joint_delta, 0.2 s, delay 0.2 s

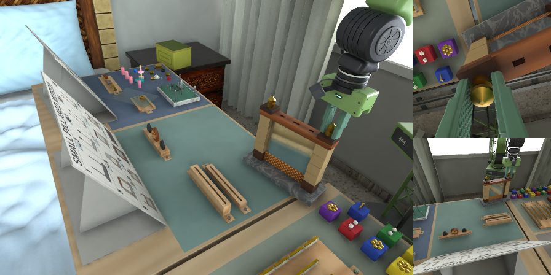R joints -16 20 126 0 34 168, 614 160 210, 1 0 -100, 48 -88 0, 23. Torso joints 573. Base. Camera 957 686 585, -6 -80 -59, -100 4 4

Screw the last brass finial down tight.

R500500500500501501510 B500500500
